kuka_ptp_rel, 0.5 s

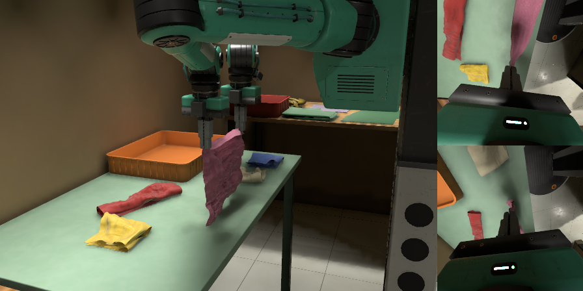R joints 106 9 -116 122 -89 62 25, 373 23 219, 0 1 -100, -100 10 0, 2. L joints 98 57 -114 136 80 -75 -17, 394 235 218, 1 1 -100, -100 10 0, 2. Torso joints 743. Base. Camera -22 1191 489, 36 -90 -26, -93 -37 -1

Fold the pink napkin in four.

R: PTP_REL {A1 1.45, A2 0.47, A3 1.18, A4 3.42, A5 0.31, A6 0.63, A7 19.43}
R: GRIP(3.5)
L: PTP_REL {A1 0.96, A2 -5.35, A3 2.58, A4 -6.97, A5 4.49, A6 -0.24, A7 -19.07}
L: GRIP(3.4)
